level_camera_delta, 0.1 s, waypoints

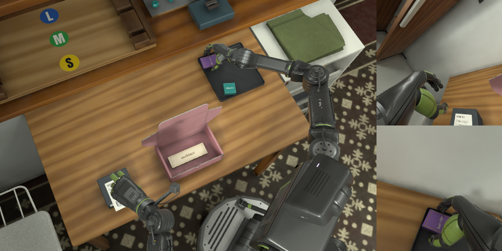R 194 1497 919, -39 92 -7, -31 -6 95, 64, tips 15 7 124, 24 87 126, 7 85 125, -9 40 66, -21 39 59. L -132 1246 298, -29 87 41, 72 48 -50, 36, tips 15 -21 124, 24 -72 125, 6 -73 125, -10 -40 66, -21 -39 59. Base. Camera 1526, 6 93 37, 100 -6 0

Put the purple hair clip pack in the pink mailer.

R502504497499500499502t500500500i500500500m500503501r500500500l499500500 L500500500500500500499t500499500i500500500m500500500r500500500l501500500 B500499501
